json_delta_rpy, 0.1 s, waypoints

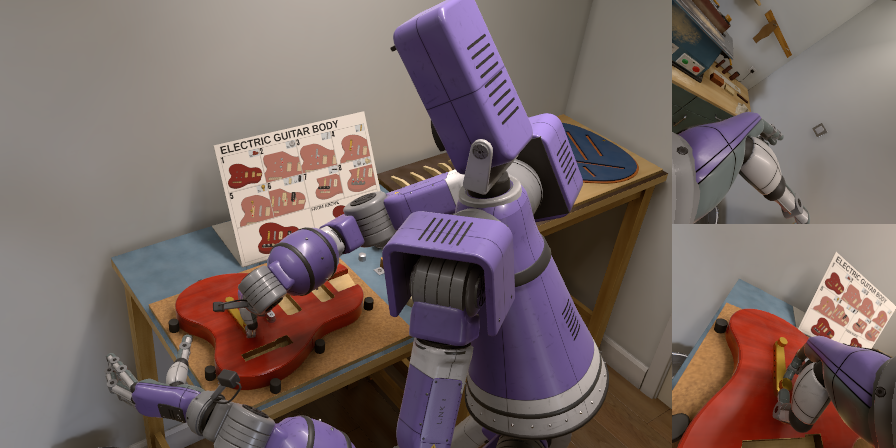R 471 91 64, 2 0 -100, 61 -79 1, 5, tips 17 33 106, 18 60 108, 6 45 63, -11 43 56. L 430 432 309, 72 -70 1, -69 -71 12, 96, tips 15 12 123, 21 -106 124, 4 -106 125, -13 -107 122. Base. Camera -185 1080 1181, 35 -74 -58, -89 -46 5

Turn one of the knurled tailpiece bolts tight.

{"right": {"position": {"x": 2.7, "y": -0.9, "z": 0.0}, "rotation": {"roll": -0.5, "pitch": 0.9, "yaw": 5.5}, "thumb": {"thumb_x": 0.0, "thumb_y": -1.0, "thumb_z": 0.0}, "index": {"index_x": 0.0, "index_y": 1.0, "index_z": 0.0}, "middle": {"middle_x": 0.0, "middle_y": 0.0, "middle_z": -0.1}, "ring": {"ring_x": 0.0, "ring_y": 0.1, "ring_z": 0.0}}, "left": {"position": {"x": -0.2, "y": 0.5, "z": -0.8}, "rotation": {"roll": 0.4, "pitch": -0.1, "yaw": -0.8}}, "base": {"forward": -0.2, "left": -0.2, "turn_left": 0.0}}
